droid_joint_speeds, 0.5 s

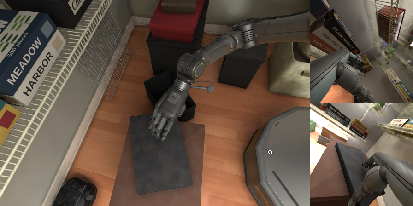R joints -2 48 115 63 -53 -15, 536 -403 421, 23 14 -96, 82 50 27, 114, tips 18 -13 146, 25 119 150, 5 124 149, -15 125 144, -33 123 122. L joints -30 35 134 4 -3 122, 424 333 570, 62 -77 12, -78 -63 1, 114, tips 18 13 147, 25 -124 148, 5 -125 149, -15 -125 145, -33 -123 122. Torso joints 303. Camera 638 -150 1138, -10 -46 -88, -91 40 -10

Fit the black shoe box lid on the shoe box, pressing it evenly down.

[0.37, -0.01, -0.59, 0.58, -0.33, -1.02, 0.00, 0.000, 0.000, 0.000, 0.000, 0.000, 0.000, 0.000, 0.000, 0.000, 0.000, 0.000, 0.000, 0.000, 0.000, 0.000, 0.00, 0.00, 0.00, -0.02, 0.00, 0.02, 0.00, 0.000, 0.000, 0.000, 0.000, 0.000, 0.000, 0.000, 0.000, 0.000, 0.000, 0.000, 0.000, 0.000, 0.000, 0.000, 0.000]
